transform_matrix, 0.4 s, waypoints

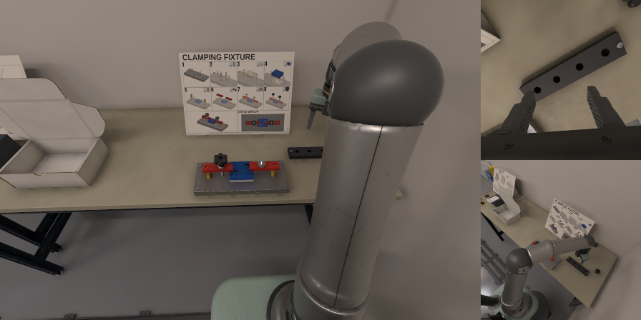R 524 -139 120, 0 0 -100, -43 -90 0, 64. Camera 11 147 547, 66 -2 -75, -4 -100 0
matrix: 0.902 -0.431 -0.004 0.524 -0.431 -0.902 0.003 -0.139 -0.005 -0.001 -1.000 0.120; gripper: 0.064

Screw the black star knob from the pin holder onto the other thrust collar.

matrix: 1.000 0.022 0.001 0.557 0.022 -1.000 -0.001 -0.236 0.001 0.001 -1.000 0.099
